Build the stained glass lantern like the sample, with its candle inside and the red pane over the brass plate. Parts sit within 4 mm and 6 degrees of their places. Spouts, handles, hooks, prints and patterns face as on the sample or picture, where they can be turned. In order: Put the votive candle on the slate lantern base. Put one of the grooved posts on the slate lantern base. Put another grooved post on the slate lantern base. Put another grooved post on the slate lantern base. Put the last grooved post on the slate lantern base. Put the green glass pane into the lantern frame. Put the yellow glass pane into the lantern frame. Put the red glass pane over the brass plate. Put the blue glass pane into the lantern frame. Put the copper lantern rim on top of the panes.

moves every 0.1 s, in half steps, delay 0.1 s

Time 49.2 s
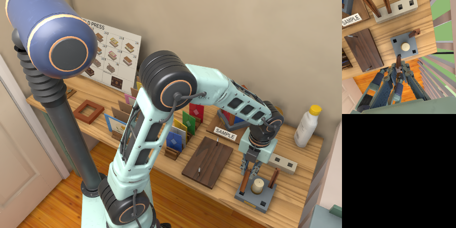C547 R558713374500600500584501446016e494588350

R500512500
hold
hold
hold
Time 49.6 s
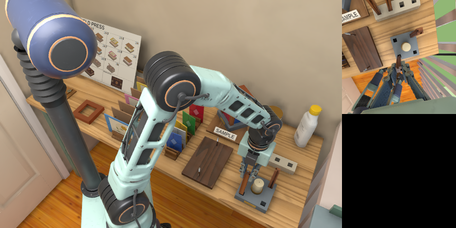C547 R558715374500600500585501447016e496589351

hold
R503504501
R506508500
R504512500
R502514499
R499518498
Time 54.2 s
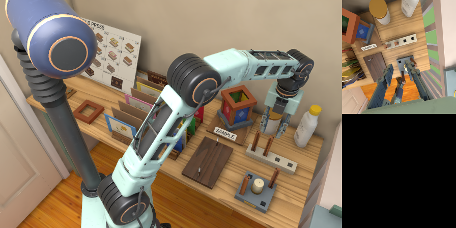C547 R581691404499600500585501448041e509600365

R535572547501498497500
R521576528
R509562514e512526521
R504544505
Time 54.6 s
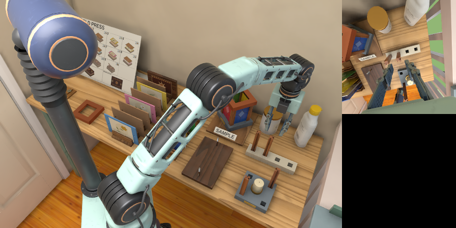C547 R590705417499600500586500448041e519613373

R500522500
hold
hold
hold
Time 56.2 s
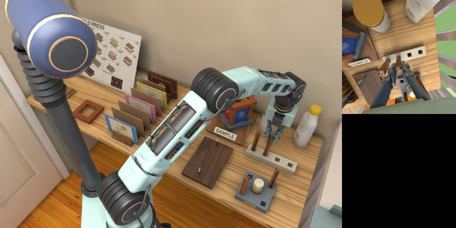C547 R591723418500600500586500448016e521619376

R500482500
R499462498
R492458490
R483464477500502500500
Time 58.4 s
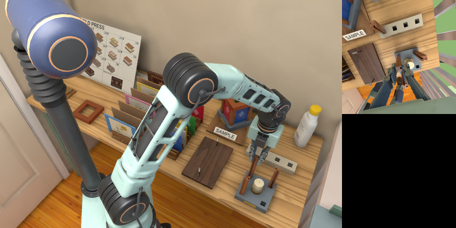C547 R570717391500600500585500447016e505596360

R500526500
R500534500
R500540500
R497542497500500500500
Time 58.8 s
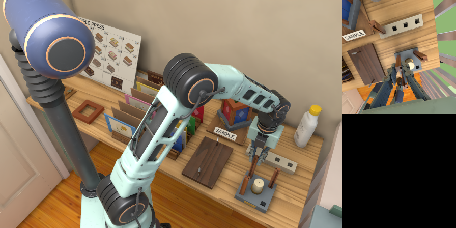C547 R570717392500600500585500447016e506597361

hold
hold
hold
R497532497
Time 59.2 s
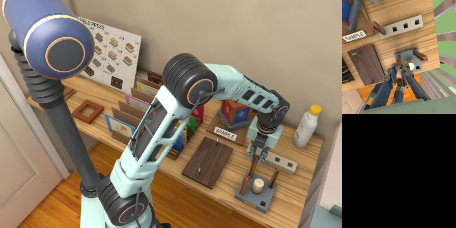C547 R570718392501600501585499447016e506597361

R497524497
R497514497
R497504497
R499496496
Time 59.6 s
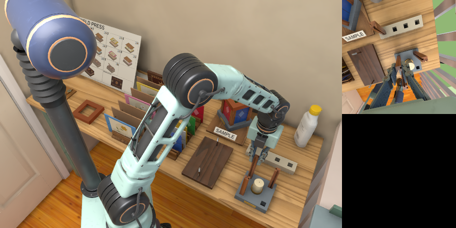C547 R570718392501600501585499447016e505596360

R499490496
R500488500
hold
hold
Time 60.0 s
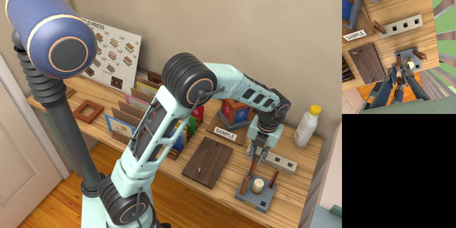C547 R569716391500600500585500447016e505596360

hold
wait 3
R500504500501500497500
R500508500505500496500
R500514500
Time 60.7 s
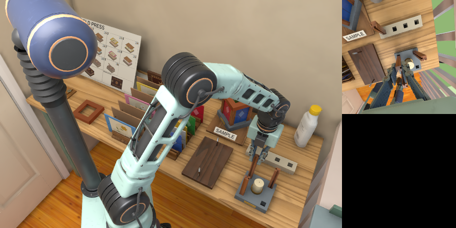C547 R570716392501600501585499447016e504595360

R500516500
R500520500
R500522500
R500524500
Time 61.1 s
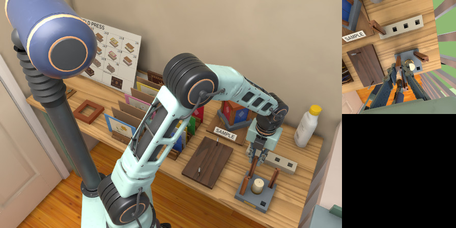C547 R570719392502600502585499447016e505596360

R500524500
R499518498
R499512498
hold
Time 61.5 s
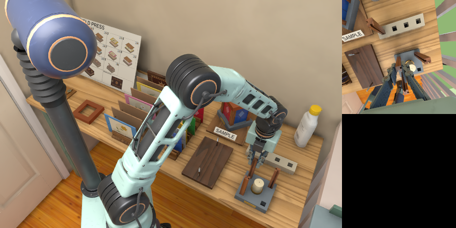C547 R570722392502600502585500447016e507597361

hold
R498516501
R497524499
hold
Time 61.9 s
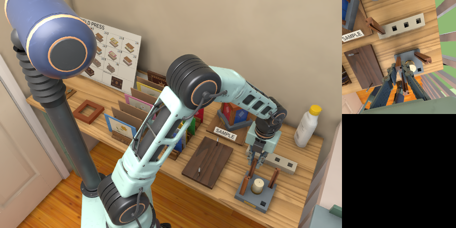C547 R570723392502600502585499447016e507597361

hold
R497528499
R497534499
hold
hold
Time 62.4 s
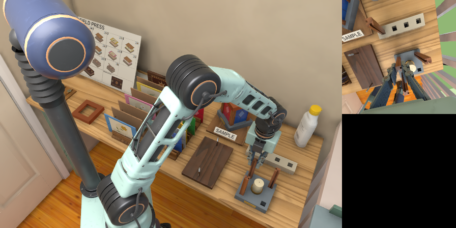C547 R570723392502600502585499447016e508598361

R497518499
R499504498
R500500500
hold
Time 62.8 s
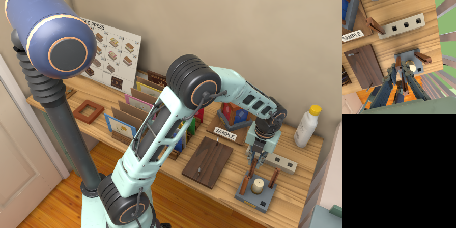C547 R570723392502600502585499447016e507597361

hold
R499500498500500500517
hold
R500500500
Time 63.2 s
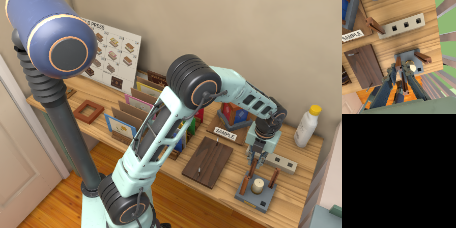C547 R570723391502600502585500447022e507597360

hold
hold
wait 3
R500480500
R500458500
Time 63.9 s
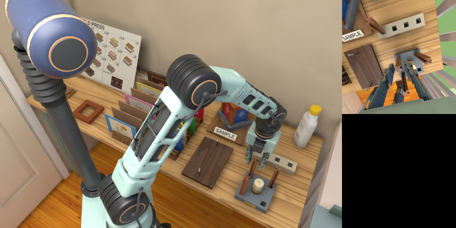C547 R570723392502600502585499447033e507597360

R502452506
R504460516500500500508
R512468543498498501500e497506520
R521474571e511522541
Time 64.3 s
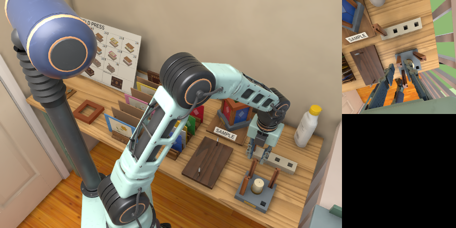C547 R570714393502600502585499447035e503594359

R531482599497498503500
R536490611
R531500604498498501500
R523506583
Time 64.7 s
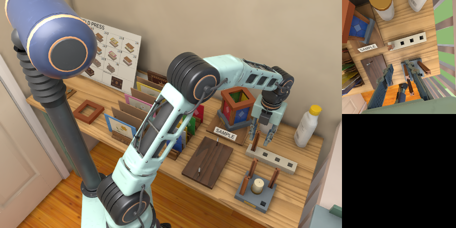C547 R576709412500600501585500448041e508602369

R515514550500498500500
R508520521
R504514505
hold
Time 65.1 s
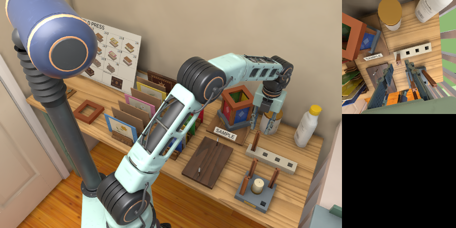C547 R579711424500600499586500449041e513611377

hold
hold
R500502500
hold
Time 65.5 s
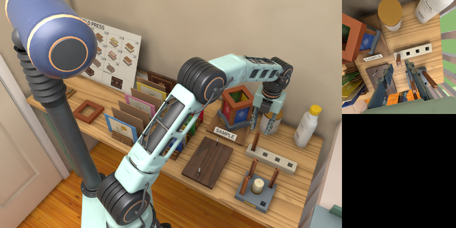C547 R580712425500600500586500449041e513611377

hold
hold
R500516500500502500500
R498534501
R498544501
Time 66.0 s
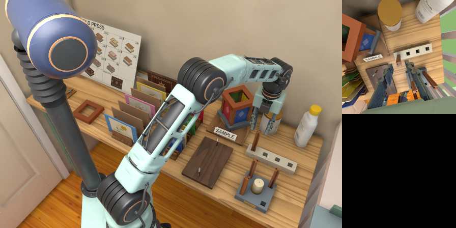C547 R580714425500600500586500449041e513611377

R500544500500500500460
R500530500
R500514500
hold
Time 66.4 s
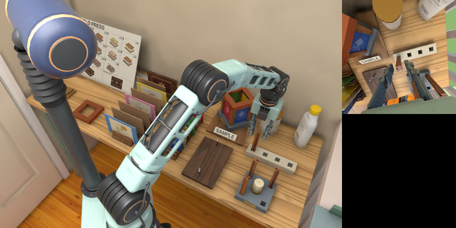C547 R580722425500600500586500448034e515614379

hold
hold
hold
hold
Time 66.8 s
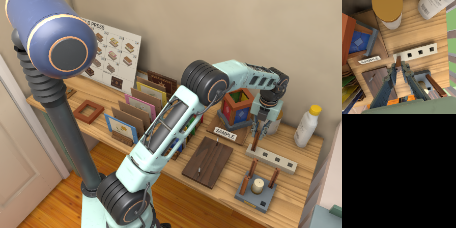C547 R579723425500600500586500448016e515614379

R500482500
R499460498500502500500
R499436496500514500500
R500418494500528500500
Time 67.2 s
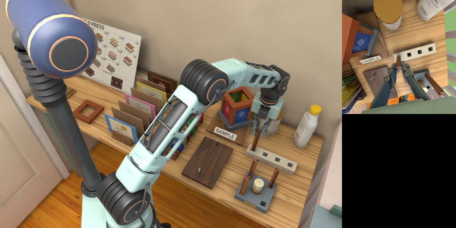C547 R579719425500600500585500448016e514613378

R501402485500542500500
R499394470500548500500
R499396451500550500500
R496406433501552502500
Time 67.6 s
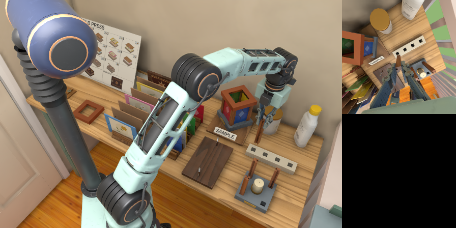C547 R579699421501600500568500426016e509605374

R495428414499552503500
R496446399498552501500
R494470389498552501500
R495494384498552501500
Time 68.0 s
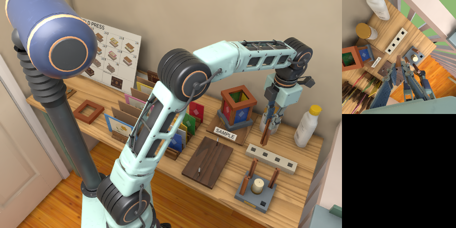C547 R578682403500600500534500406016e501595364

R495520386500552500500
R495540391500552500500e484486476
R495562401498552501500
R495578419498550501500
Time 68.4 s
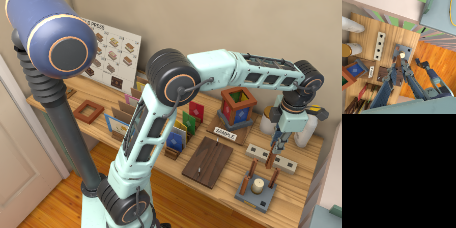C547 R577684382500600501500501400016e496590355

R497592437498550501500
R497598454500548500500
R498584473499540498500
R498564488499528498500
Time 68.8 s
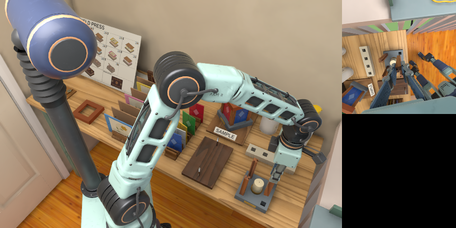C547 R576702365499600501463500407016e500592356

R499544498499516498500
R500528500
R500512500
hold
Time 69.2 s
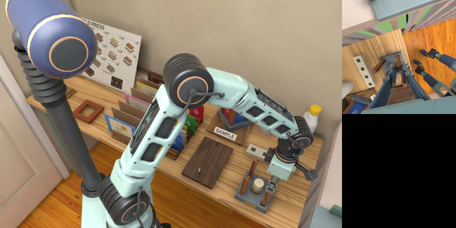C547 R576715363500600500446500416016e504595359

hold
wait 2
R500504504
R500508504
R501512504
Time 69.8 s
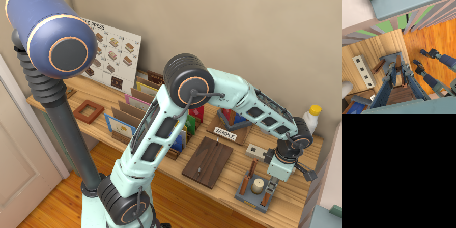C547 R576716363501600500446501416016e504595359

R501514502
R500518500
R499520498
R500522500
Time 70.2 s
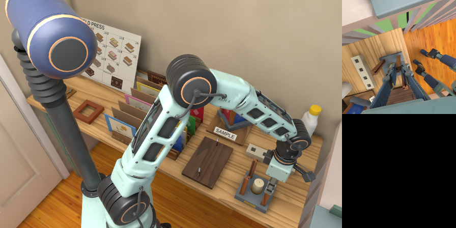C547 R576719363500600500447500416016e506596360

R500524500
hold
hold
hold
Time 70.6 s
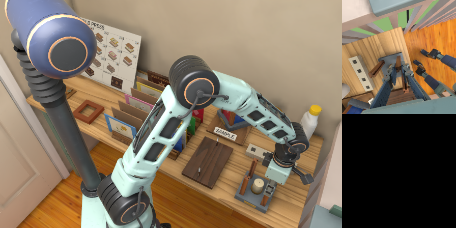C547 R576722363501600500446500416016e507597360

R500516500
R500524500
R500520500
hold
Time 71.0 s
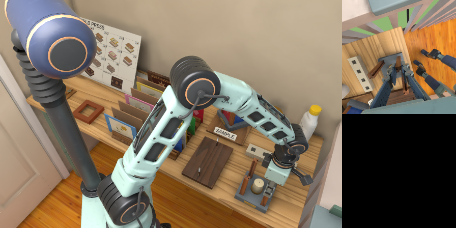C547 R576723363501600500446501416016e508598360

hold
R500508500
R500500500
hold
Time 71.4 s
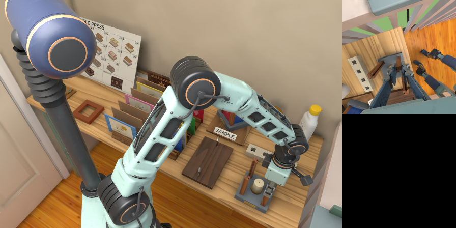C547 R576723363501600500446501416016e508598360

hold
R500498500498500501517
hold
hold
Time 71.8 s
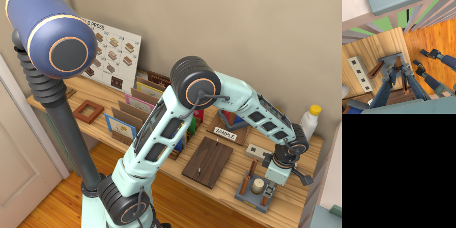C547 R576723363500600500446500416022e508598360

R500500500
hold
hold
R500482500
R500458500500500500493
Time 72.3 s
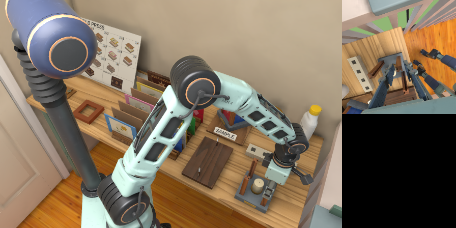C547 R576723363500600500446500416033e508598361

R497430503
R492414512500502500500
R480408531500504500500
R465412550501504502500
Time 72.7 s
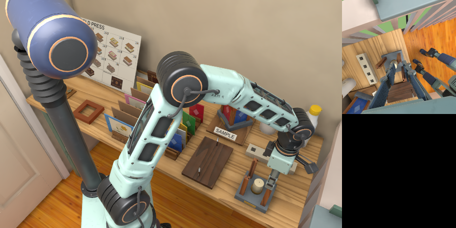C547 R575706365501600500446500416026e501593358

R451424568501504502500
R441436582500504500500
R436454591500504500500
R432464596501506502500
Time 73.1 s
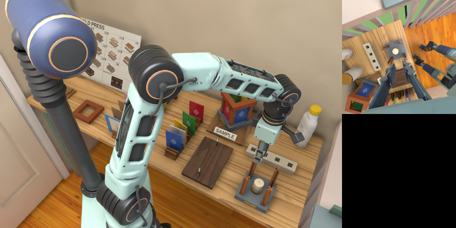C547 R564691381501600500443501418026e488587355

R430476597499506503500
R429482600501504502500
R431490599501504502500
R429498600500506500500
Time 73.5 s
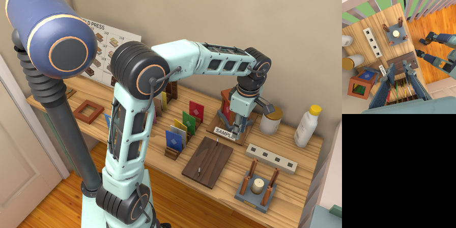C547 R551686399500600500440500420026e481585356

R429506600500506500500
R429512600503504501500e483510541
R429520600503504501500
R430528597500504500500
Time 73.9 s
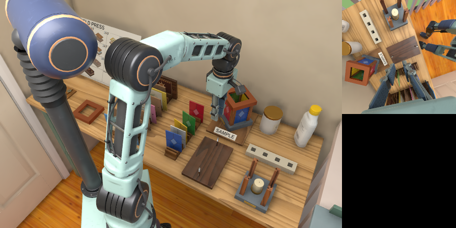C547 R535686421500600500437500422026e477587363

R431538595501504502500
R436548591503504501500
R441562582502506499500
R447574574
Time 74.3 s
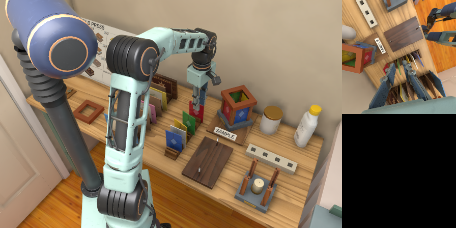C547 R520694442500600499434499424026e475592375

R461582555503504501500
R475584535503504501500
R489564515
R495542504
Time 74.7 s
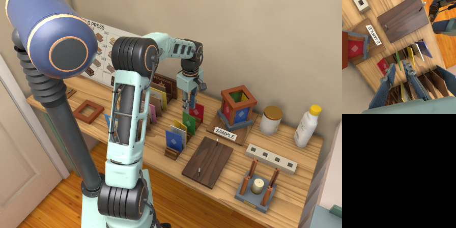C547 R511714455499600499432499427026e474600388

R500522500
hold
hold
hold
hold
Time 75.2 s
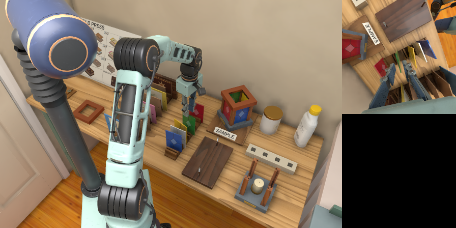C547 R510718455499600500432499427026e474602390

R501516502500502500500
R503534501
R503544501499502498500
R500542500501502497474
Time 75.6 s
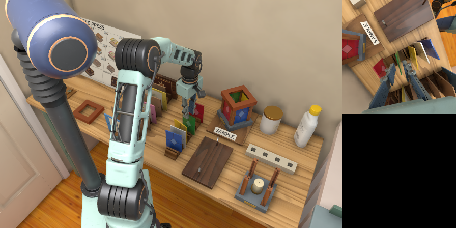C547 R511722455500600500431499428026e475603391

R498528501
R500514500
hold
hold
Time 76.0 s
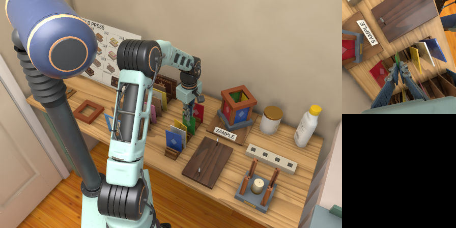C547 R511728456501600500431501428003e475605394

hold
hold
hold
R500480500
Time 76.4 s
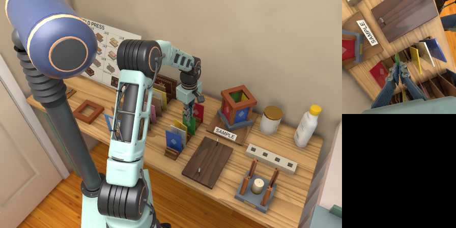C547 R511728455501600500431501428002e475605394

R500458500500498500500
R500438500500494500500
R503426497500484500500
R511414483498468501500
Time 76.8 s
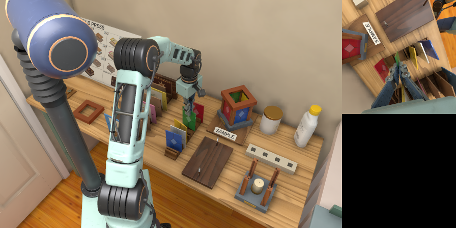C547 R511718455501600501433501426002e474602390

R524402467499452503500
R541408446499444503500
R554420428500440500500
R564436414500438500500
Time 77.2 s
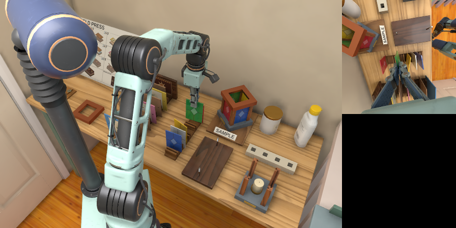C547 R517698447500600501464501407002e476594379

R569450405498438501500
R573464404498438501500
R574474401498438501500
R573482400497438499500
